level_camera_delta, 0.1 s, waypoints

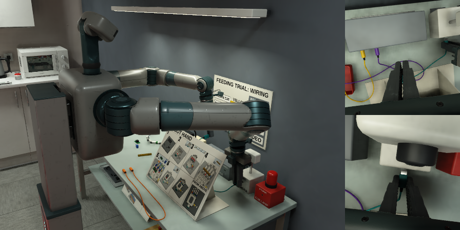R 316 785 1225, 9 99 5, 53 0 -85, 16. L 201 613 1403, 15 98 -11, 52 -17 -83, 3. Base. Camera 1638, 0 34 94, 100 -1 0

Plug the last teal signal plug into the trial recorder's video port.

R504500502500500500484 L500499501501500500497 B500499500
